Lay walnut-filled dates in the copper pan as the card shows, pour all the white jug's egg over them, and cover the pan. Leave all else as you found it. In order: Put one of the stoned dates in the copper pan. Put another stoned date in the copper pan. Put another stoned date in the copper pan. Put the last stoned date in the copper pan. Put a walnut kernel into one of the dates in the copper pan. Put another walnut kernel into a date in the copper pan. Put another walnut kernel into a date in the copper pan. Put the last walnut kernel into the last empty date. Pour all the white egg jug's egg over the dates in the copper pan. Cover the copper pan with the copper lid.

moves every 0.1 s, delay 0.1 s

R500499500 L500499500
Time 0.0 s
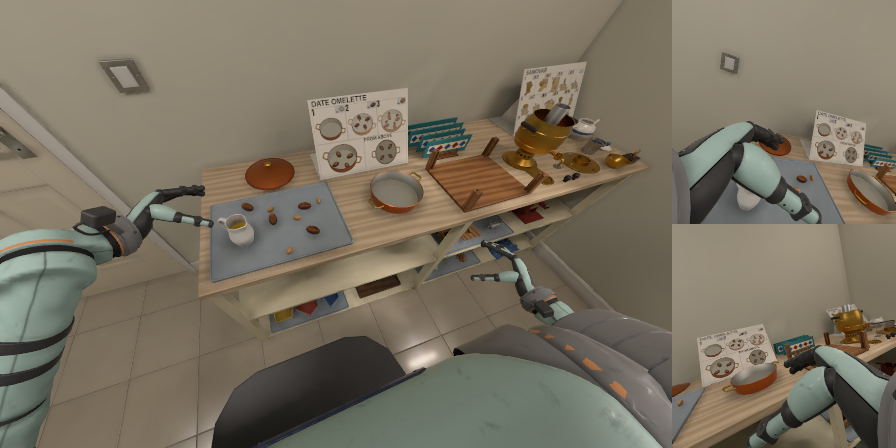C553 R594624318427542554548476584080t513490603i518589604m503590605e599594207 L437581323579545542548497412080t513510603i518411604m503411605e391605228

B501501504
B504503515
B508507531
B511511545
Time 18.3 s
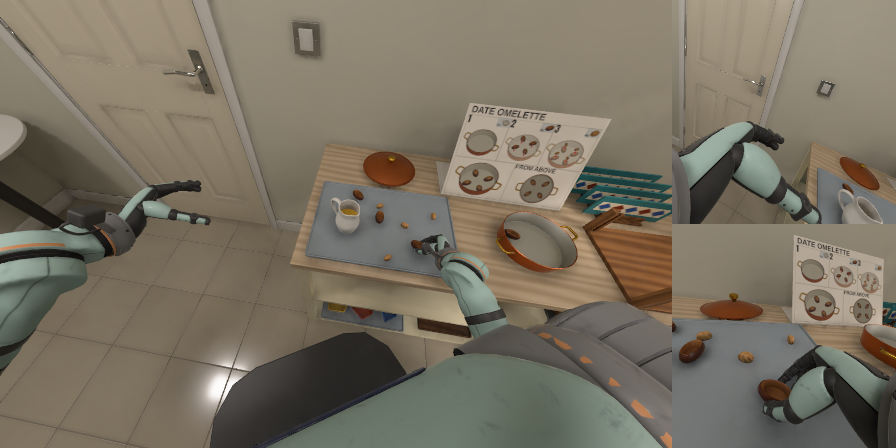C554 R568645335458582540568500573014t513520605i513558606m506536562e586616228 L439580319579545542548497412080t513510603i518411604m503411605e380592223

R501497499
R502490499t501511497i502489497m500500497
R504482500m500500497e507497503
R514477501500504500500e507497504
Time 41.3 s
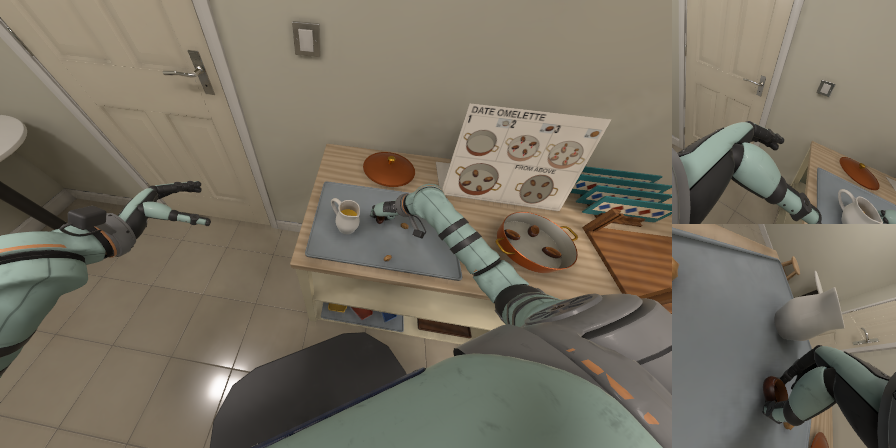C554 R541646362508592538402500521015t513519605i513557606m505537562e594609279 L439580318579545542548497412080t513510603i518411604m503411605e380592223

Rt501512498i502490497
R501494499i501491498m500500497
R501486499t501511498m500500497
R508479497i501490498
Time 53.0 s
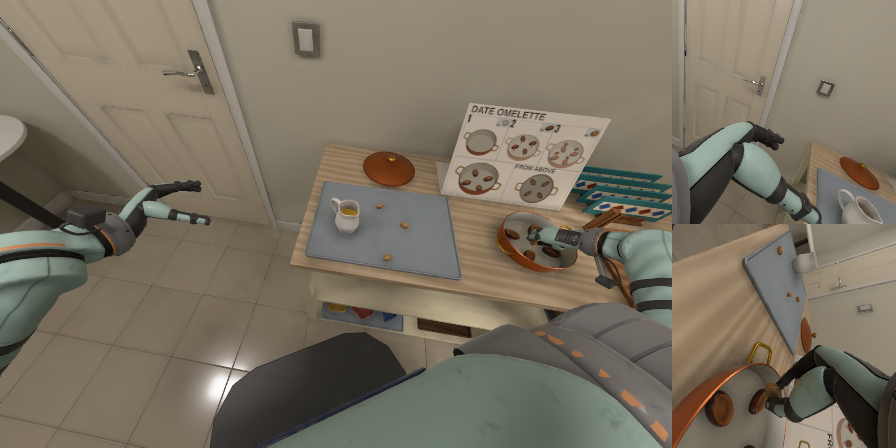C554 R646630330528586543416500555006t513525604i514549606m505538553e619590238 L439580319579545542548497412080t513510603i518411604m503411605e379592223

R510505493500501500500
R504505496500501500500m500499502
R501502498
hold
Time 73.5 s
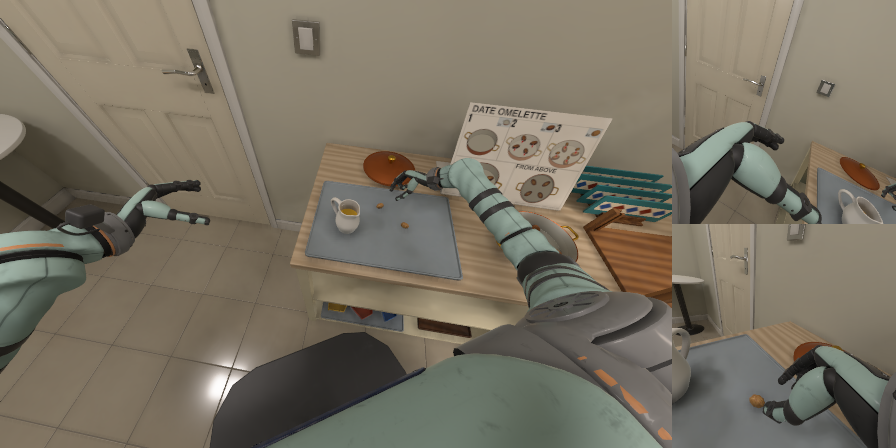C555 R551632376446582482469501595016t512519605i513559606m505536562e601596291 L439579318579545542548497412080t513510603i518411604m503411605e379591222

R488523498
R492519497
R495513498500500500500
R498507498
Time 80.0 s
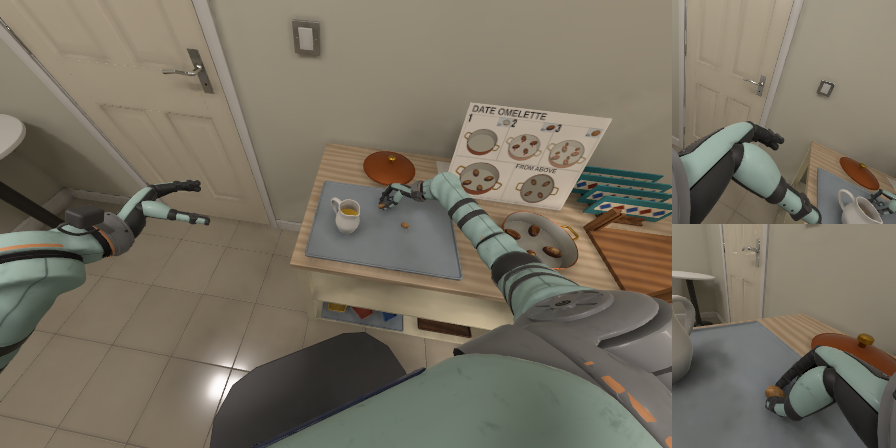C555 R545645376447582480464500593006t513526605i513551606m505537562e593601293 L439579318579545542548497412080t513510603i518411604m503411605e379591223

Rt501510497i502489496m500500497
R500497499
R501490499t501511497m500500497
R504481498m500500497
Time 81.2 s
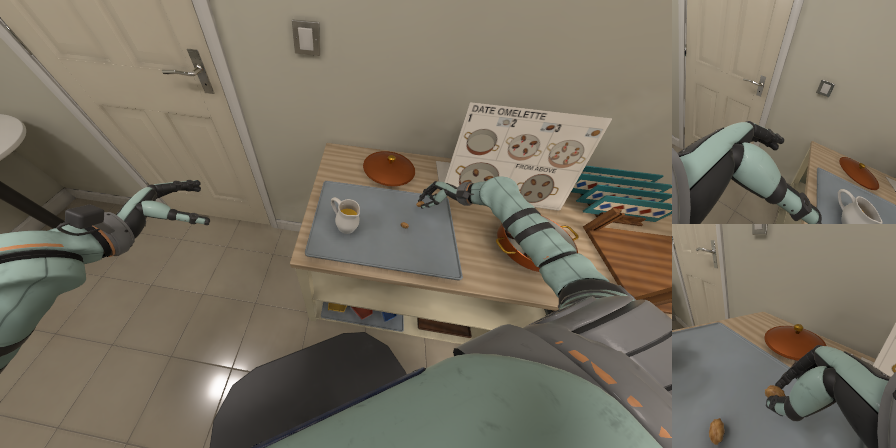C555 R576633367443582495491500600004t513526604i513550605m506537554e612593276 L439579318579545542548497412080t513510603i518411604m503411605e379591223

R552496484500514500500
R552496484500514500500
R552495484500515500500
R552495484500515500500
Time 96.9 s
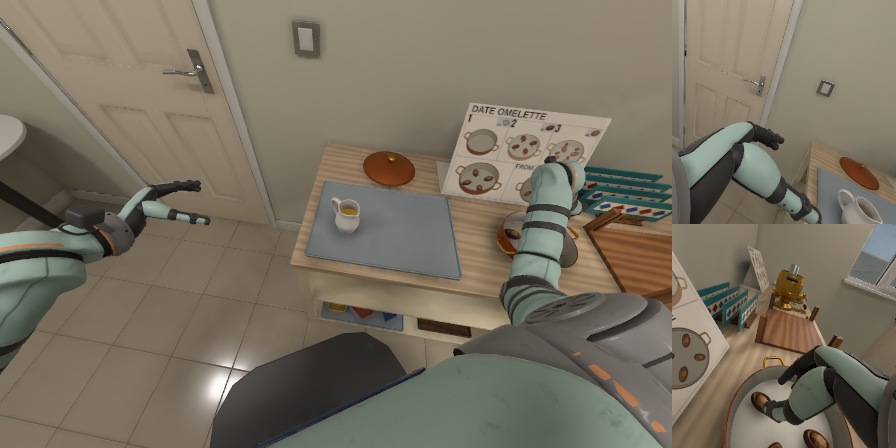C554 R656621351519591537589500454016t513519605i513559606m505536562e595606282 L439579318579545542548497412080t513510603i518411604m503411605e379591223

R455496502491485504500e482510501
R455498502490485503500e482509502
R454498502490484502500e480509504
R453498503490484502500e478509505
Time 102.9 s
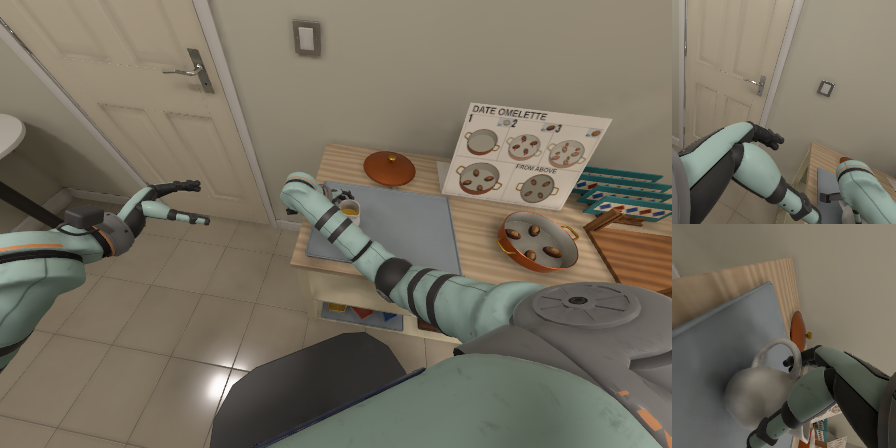C555 R512633355554582480535500594080t512490603i520589604m505589605e535610293 L439579318579545542548497412080t513510603i518411604m503411605e380591222

R504503498e506500503
hold
hold
hold
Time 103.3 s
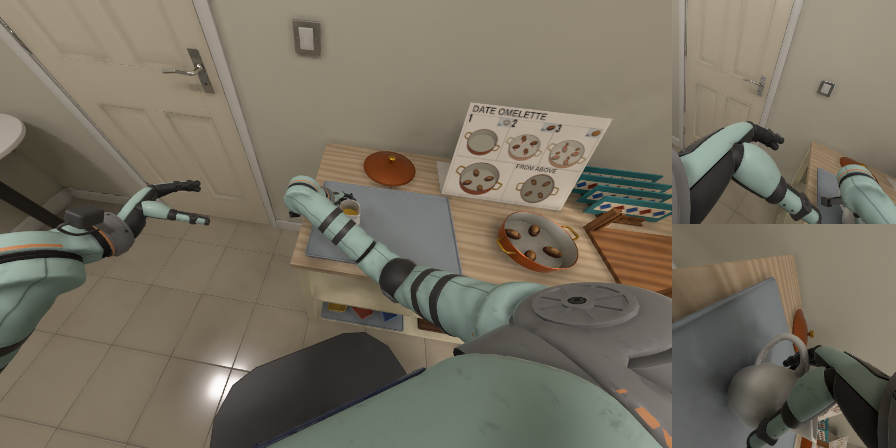C555 R513635355554582480535500594080t512490603i520589604m505589605e537611293 L439579318579545542548497412080t513510603i518411604m503411605e380591223

Rt500504501i500497501m500494500
hold
Rt500505501i500497501
Rt500507500m500494500
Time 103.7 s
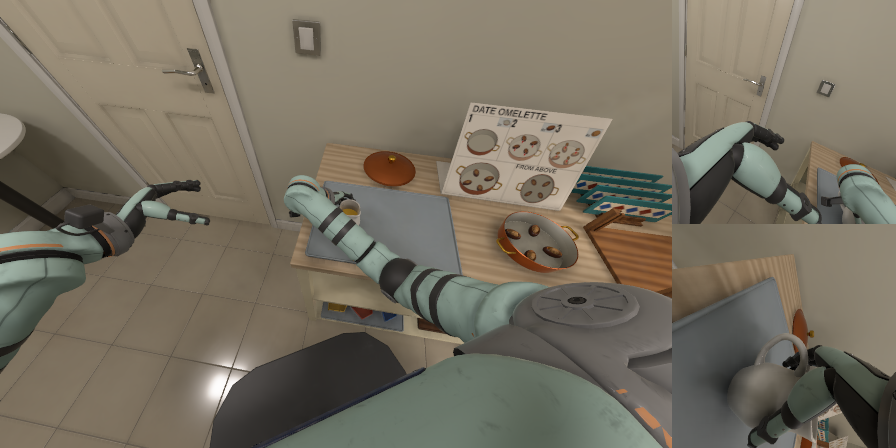C555 R513635355554582480535500594080t513493604i520587605m505584605e537611293 L439579318579545542548497412080t513510603i518411604m503411605e380591223

Rt500506500m500494500
Rt500505500
Rt500499500m500495500
Rm500495500
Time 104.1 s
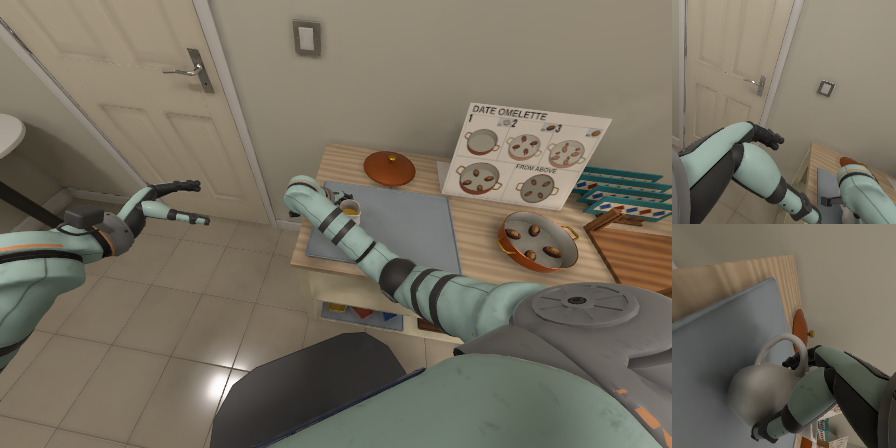C555 R513635355554582480535500594072t513498604i520587605m505578605e537611294 L439579318579545542548497412080t513510603i518411604m503411605e380591223

R501499500m500495500
Rm500495500
Rt500512501i500494501
Rt501524500i500489502m500491499
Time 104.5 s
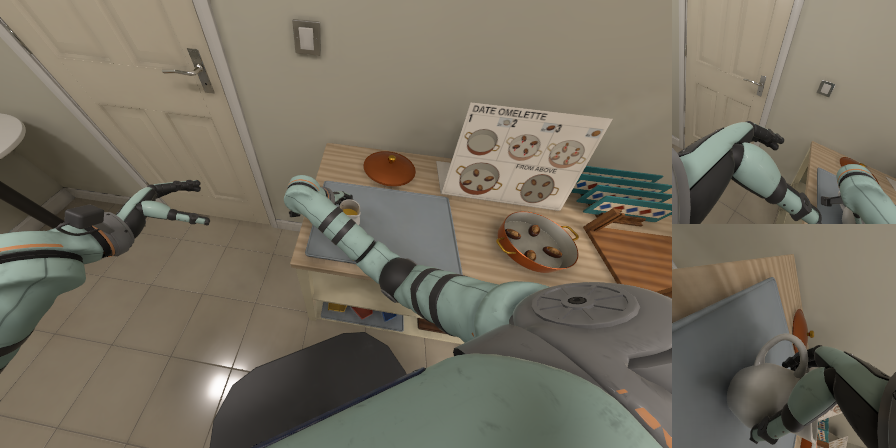C555 R513635355554582480535500594072t513496604i520586605m505574605e537611294 L439579318579545542548497412080t513510603i518411604m503411605e380591222

Rt502533499i499485503m500486498
Ri499490502m500485498
R501496500t503531497i500493500m500482497
R502492500
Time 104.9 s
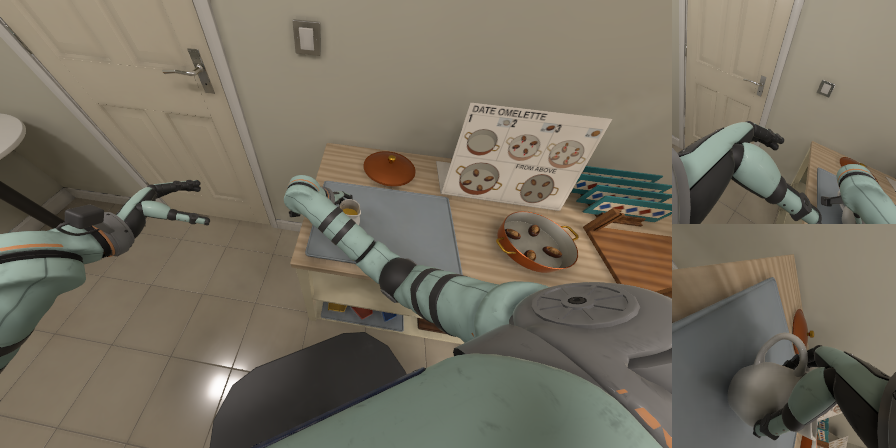C554 R513635355554582480535500594063t512501605i519577607m506575605e537611294 L439579318579545542548497412080t513510603i518411604m503411605e380591223

R504486499m499482497
R506480499t499529497
R512478499
R519479499
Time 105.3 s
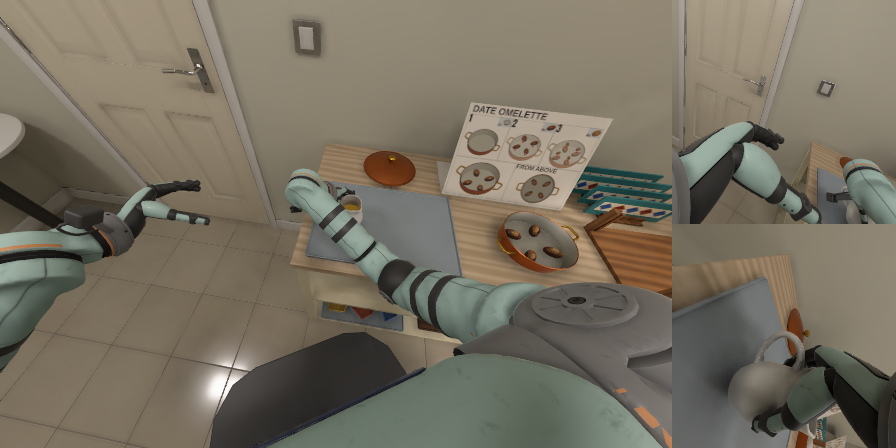C555 R515629354554582480535500594062t515502605i520578606m505576605e537611292 L439579318579545542548497412080t513510603i518411604m503411605e380591222

R528483500500501500500
R536489500500502500500
R541493500500503499500e520508494
R544495500500503499500t497528497i500492501m500480496e523507494
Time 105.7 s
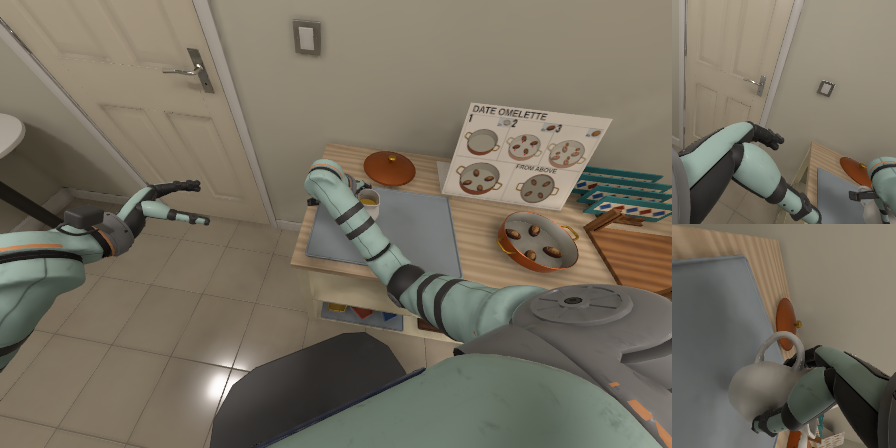C555 R528623355553582479536500593062t515502605i520578606m505576605e542613291 L439579318579545542548497412080t513510603i518411604m503411605e380591222

R545496500
R545497499500502500500
R546497499500503500500e526504494
R546496500500503500500e521503493
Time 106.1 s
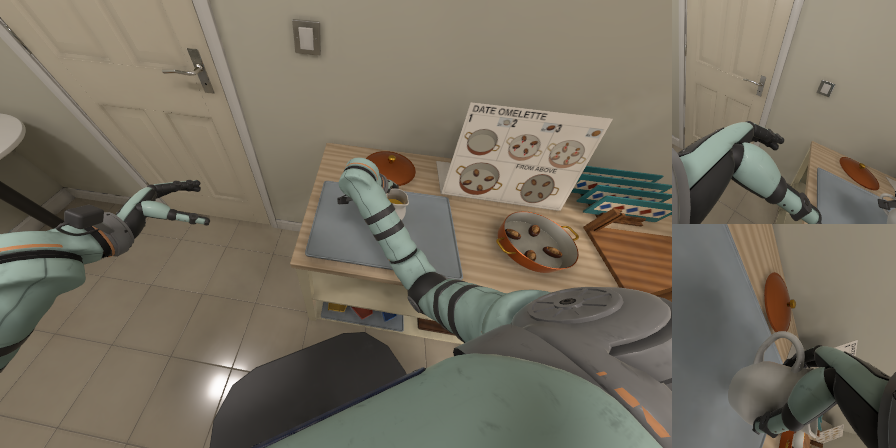C555 R548623354552582477540500592062t514502605i520578606m506576605e553616288 L439579318579545542548497412080t513510603i518411604m503411605e380591222

R545496500500503499500
R544497499500503499500
R545497499500503500500
R545496500501502500500
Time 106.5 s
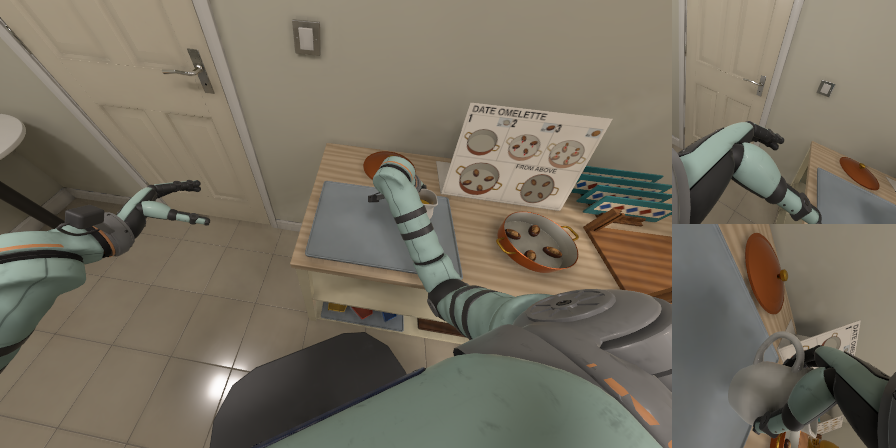C555 R570622355551582474544501590062t513502605i520578606m506576605e567617285 L439579318579545542548497412080t513510603i518411604m503411605e380591222

R545496500501502499500e535493496
R544497499500503499500e535491496
R545496499501503500500
R545496499502503502500
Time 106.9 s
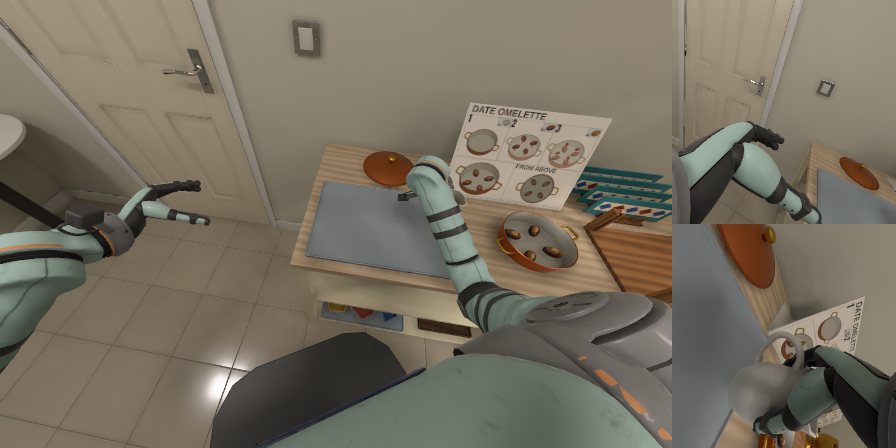C555 R590622355550582473548500588062t513502605i520578606m506576605e583613282 L439579318579545542548497412080t513510603i518411604m503411605e379591222

R544496499504502503500
R544496499506502503500
R545495498508503504500e536484484
R545495498509503505500
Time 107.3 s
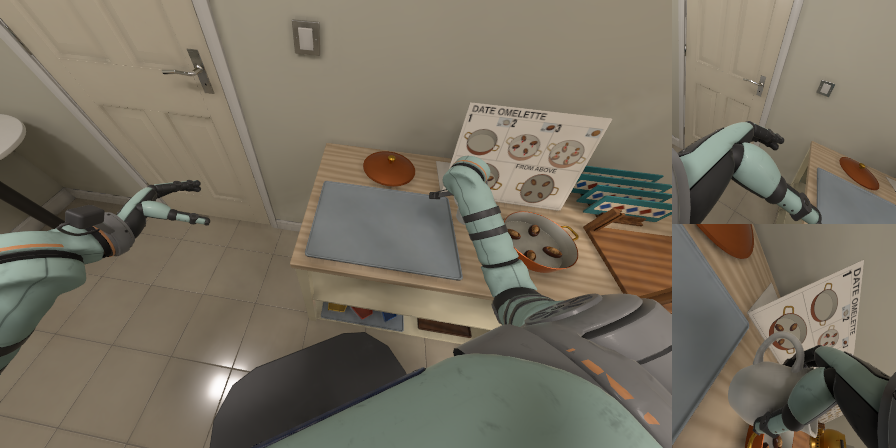C555 R607622355546586477551496586062t513502605i520578607m506576605e593609278 L439579318579545542548497412080t513510603i518411604m503411605e379591222

R544495498510502505500
R543495498511502506500
R540495497511502506500
R537495497511502505500
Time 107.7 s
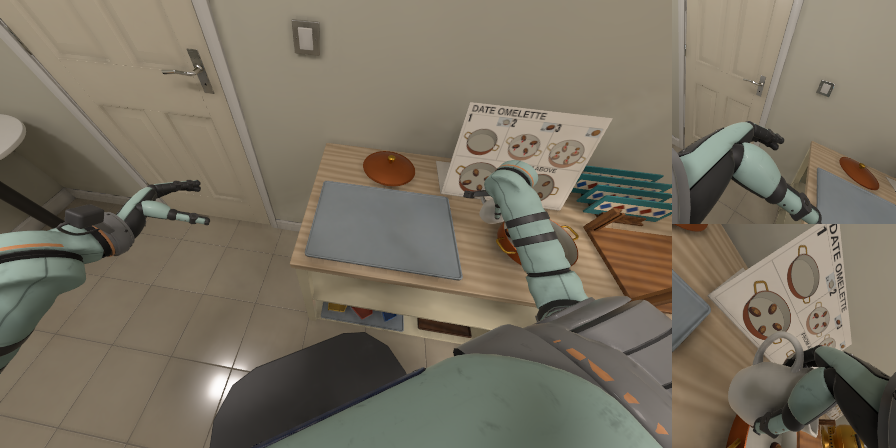C555 R626621355537592489554488583062t513502605i520578607m506576605e606602270 L439579318579545542548497412080t513510603i518411604m503411605e379591223

R533496497510502505500
R531496497510502505500e512491486
R527496498509502504500e510492488
R524496498508502504500
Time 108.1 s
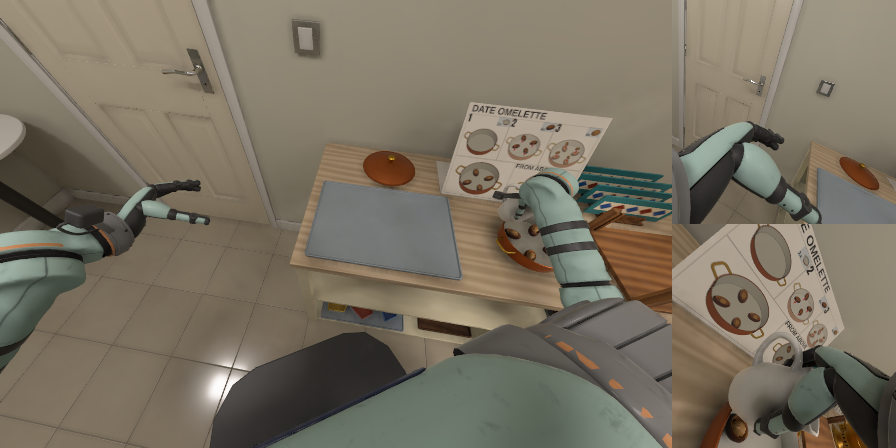C555 R640620355529596502558481579062t512502605i520578607m506576605e612598263 L439579318579545542548497412080t513510603i518411604m503411605e379591223

R521497497508501504500
R518497497507501503500
R514496498505501502500
R511496498
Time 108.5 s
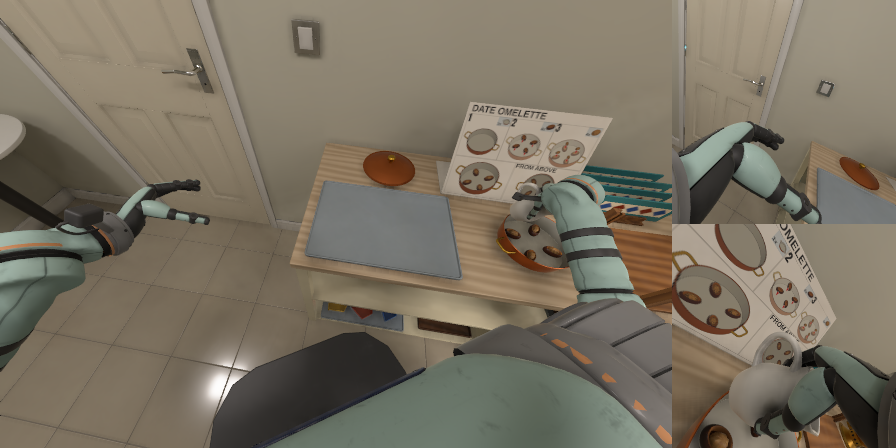C555 R649620355524596511560476576062t512502605i520578607m506576605e615596259 L439579318579545542548497412080t513510603i518411604m503411605e379591223

R507497498
hold
hold
R499496499501500500500
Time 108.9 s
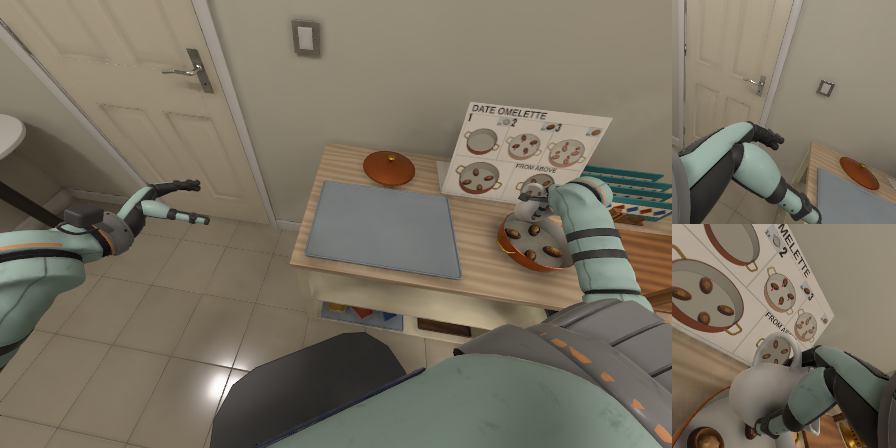C555 R652620354524596512561476576062t512502605i520578607m506576605e615595259 L439579318579545542548497412080t513510603i518411604m503411605e379591223

hold
hold
hold
hold
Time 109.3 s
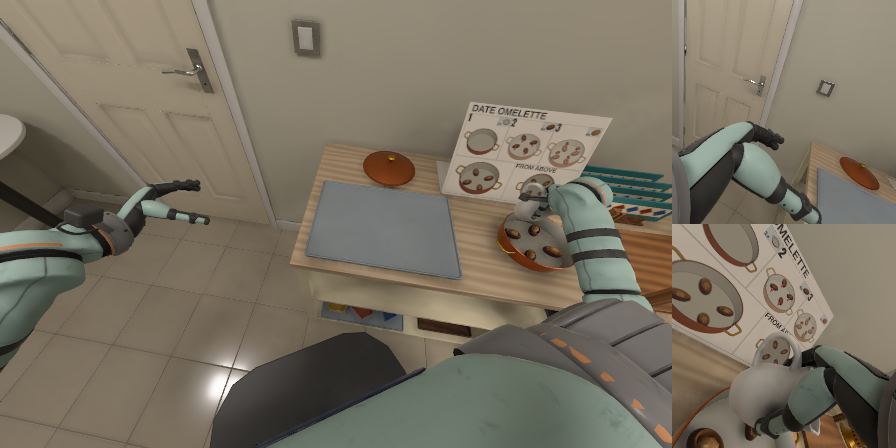C555 R652620354524596513561475575062t512502605i520578607m506576605e615595259 L439579318579545542548497412080t513510603i518411604m503411605e379591223

R497496498
Rt501529497i500494501m499480497
hold
hold
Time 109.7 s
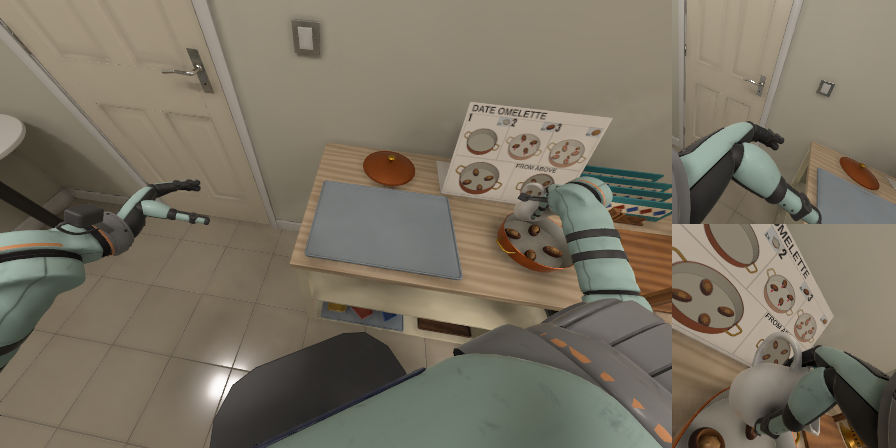C555 R651620354524596513561475575062t512502605i520578607m505576606e615595258 L439579318579545542548497412080t513510603i518411604m503411605e379591223

R499496498504499503500
R499495498508498507500
R499496497510499507500
R500497497510500506500
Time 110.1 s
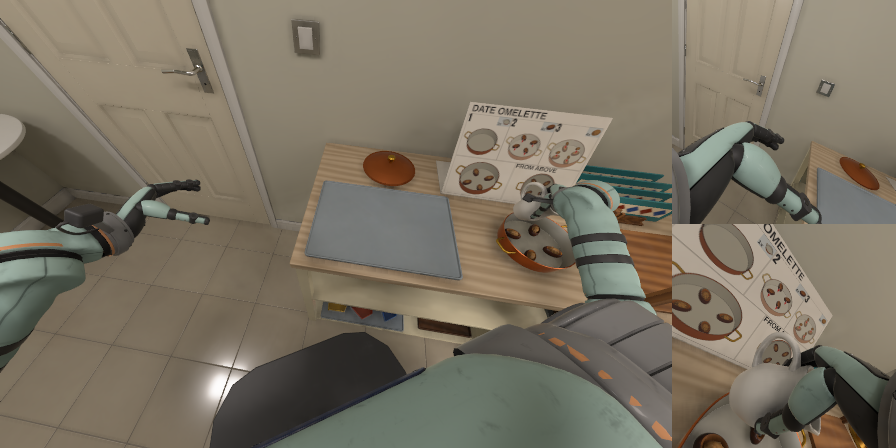C555 R651620354517596520561473575062t512502605i520578607m505576606e615595256 L439579318579545542548497412080t513510603i518411604m503411605e379591223

R500498498511500505500
R500499498511500505500
R500499497511500505500
R500499497510500505500
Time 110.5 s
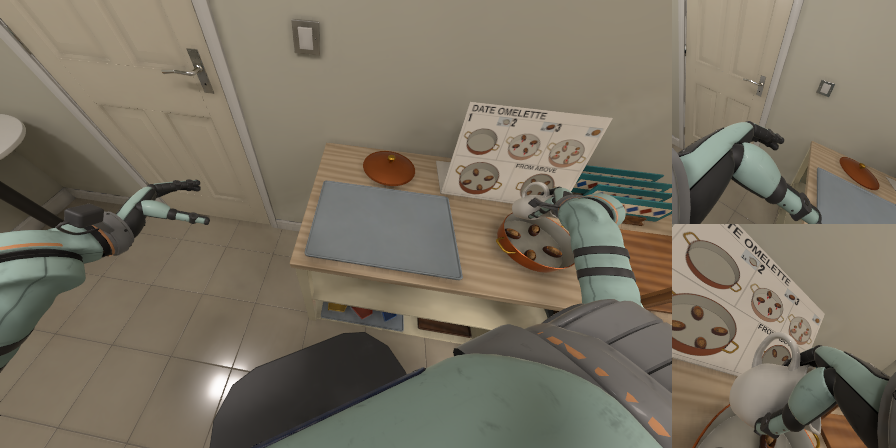C555 R651620355509593535564467570062t512502605i520578607m505576606e613598252 L439579318579545542548497412080t513510603i518411604m503411605e379591223

R500500497510500505500
R500500497511500505500t502529497i499494500
R500500497511500505500
R500500496511500505500
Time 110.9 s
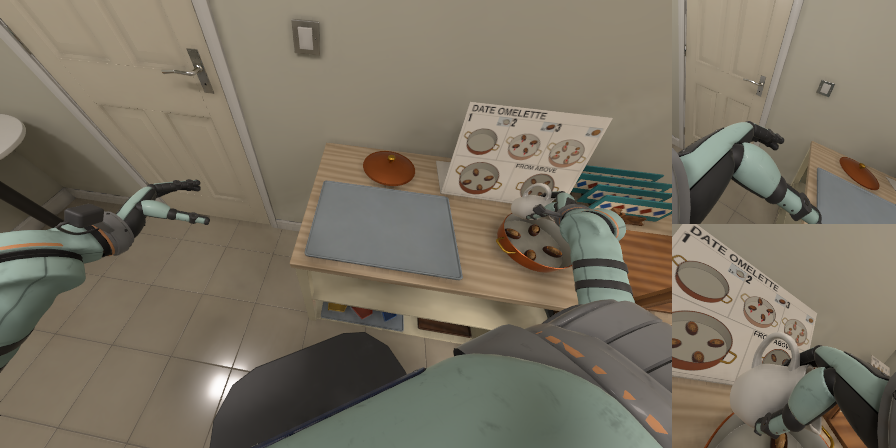C555 R651621354503587550566461564062t512502605i520578607m505576606e611601249 L439579318579545542548497412080t513510603i518411604m503411605e379591223

R500501496511500506500
R501501496510500506500
R501501496510500505500
R500501496511500505500
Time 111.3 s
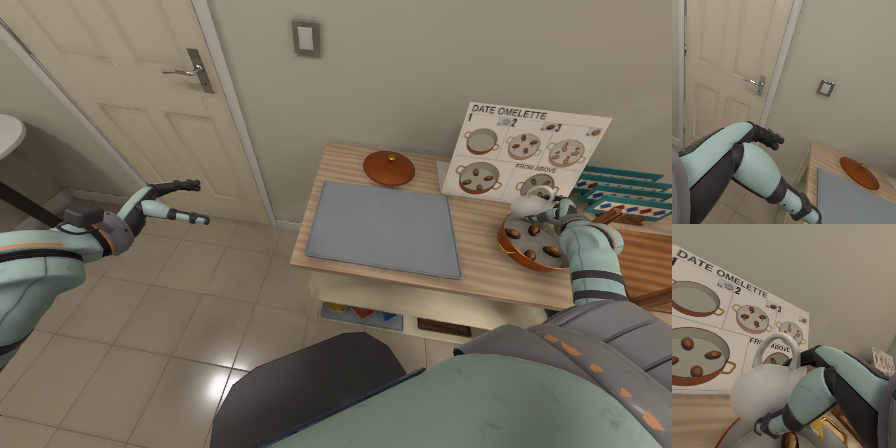C555 R652623354495578562570458558062t512502605i519578606m504576606e609603245 L439579318579545542548497412080t513510603i518411604m503411605e379591223

R500500495511500505500
R501500495510500505500
R501500495510500505500
R501500495511500505500
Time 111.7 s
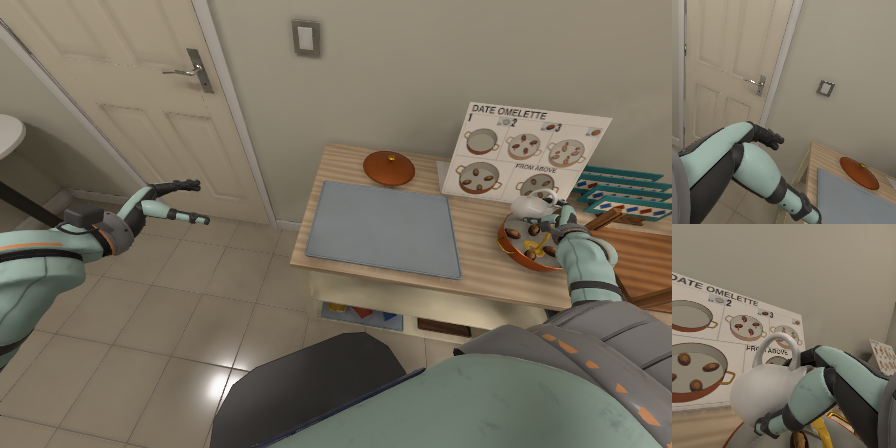C555 R652624353489565575573454550062t512502605i519578606m504576606e609602242 L439579318579545542548497412080t513510603i518411604m503411605e379591223

R501498495511500506500
R502496495510500506500
R501494495511500505500
R502494494511500505500
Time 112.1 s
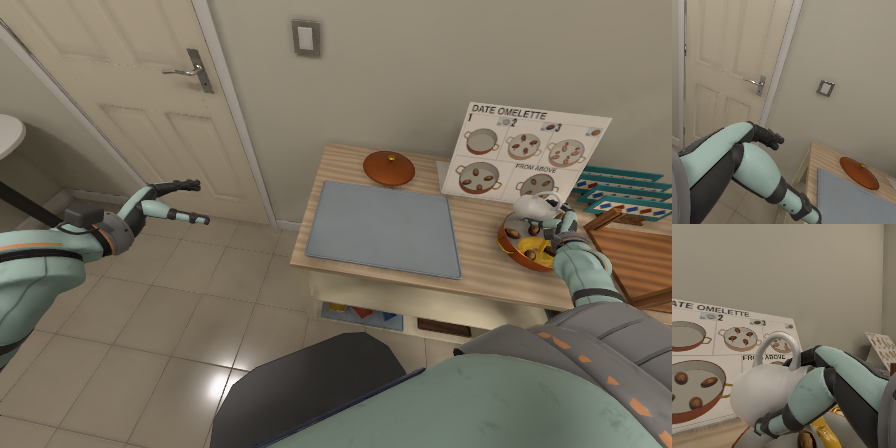C555 R653623352485553583577453543062t512502605i519578606m504576606e612599240 L439579318579545542548497412080t513510603i518411604m503411605e379591223

R502494494510500505500
R501494494510500505500
R501494494511500505500
R501495494511500505500
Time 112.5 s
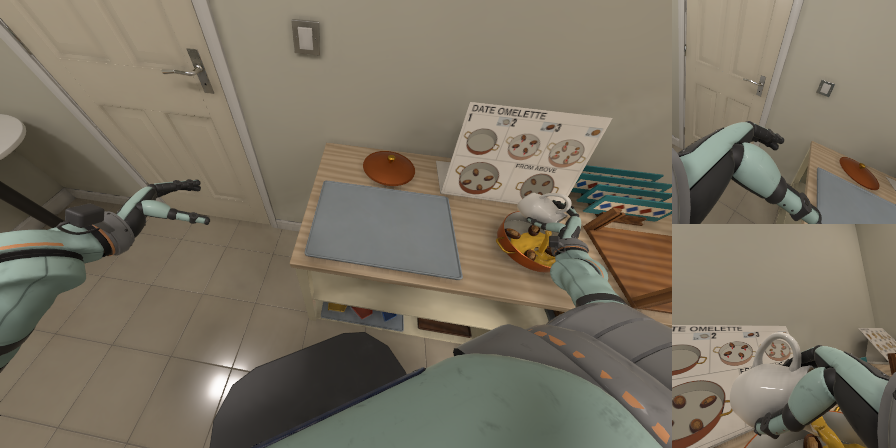C555 R653621350482538591581453536062t512502605i519578606m504576606e616594239 L439579318579545542548497412080t513510603i518411604m503411605e379591223

R501495494510500506500
R502495494510500506500
R502496494511500505500
R502496495511500505500
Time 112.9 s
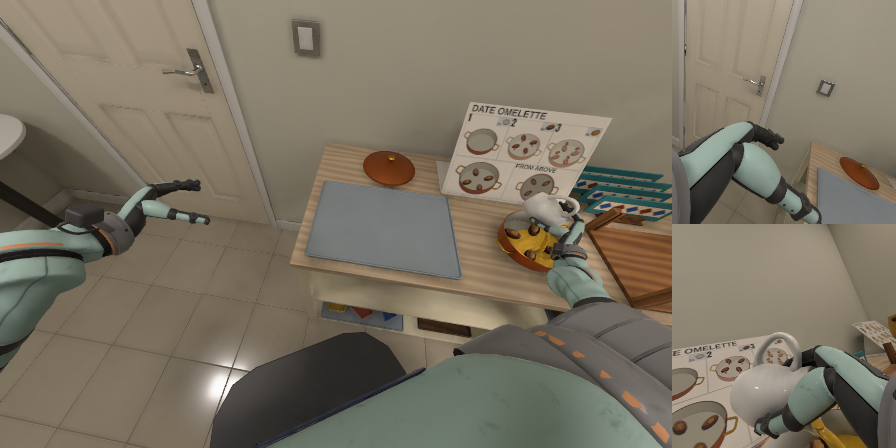C555 R654620348479521595584455529062t512502605i519578606m504576606e617593240 L439579318579545542548497412080t513510603i518411604m503411605e379591223

R502496494510500505500
R501496494510500505500
R500497496
R500497498502500501500
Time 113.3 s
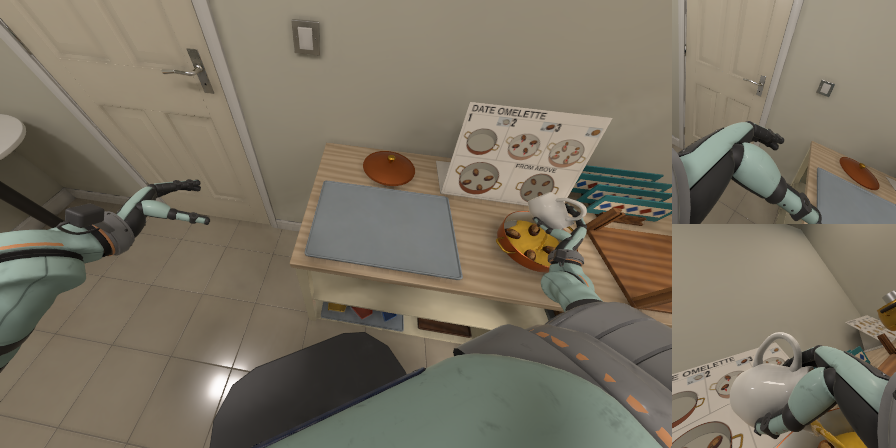C555 R655619346478506597588457522062t512502605i519578606m504576606e616595242 L439579318579545542548497412080t513510603i518411604m503411605e379591223

hold
hold
hold
hold
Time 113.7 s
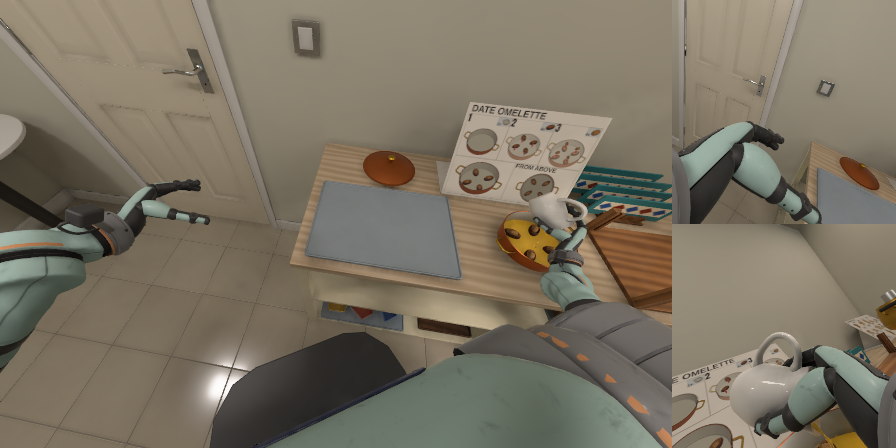C555 R655619346478505597588458522062t512502605i519578606m504576606e616595242 L439579318579545542548497412080t513510603i518411604m503411605e379591223

hold
hold
hold
hold
